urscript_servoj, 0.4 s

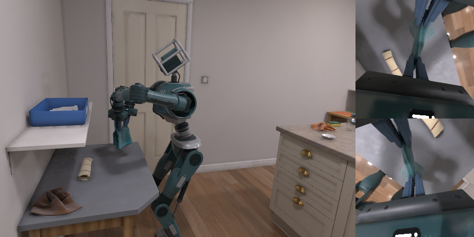R joints 85 30 -83 131 76 -93 47, 339 -48 988, 23 10 -97, 78 -61 12, 5. L joints 107 28 -106 111 105 -65 -50, 391 24 988, -1 -22 -97, -78 61 -13, 8. Torso joints 400. Base. Camera 522 1512 1426, -32 -92 -24, -95 32 4
servoj([1.4901, 0.5210, -1.4416, 2.2886, 1.3252, -1.6255, 0.8254]) # right
rq_move(243) # right
servoj([1.8671, 0.4820, -1.8514, 1.9352, 1.8281, -1.1335, -0.8745]) # left
rq_move(237) # left
set_torso([0.400])
set_base([0.000, 0.000, 0.0000])

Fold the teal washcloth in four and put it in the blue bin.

servoj([1.6188, 0.5238, -1.3720, 2.2804, 1.3973, -1.6808, 0.5657]) # right
rq_move(244) # right
servoj([2.0133, 0.5599, -1.8183, 2.0688, 1.7574, -1.1118, -0.5462]) # left
rq_move(241) # left
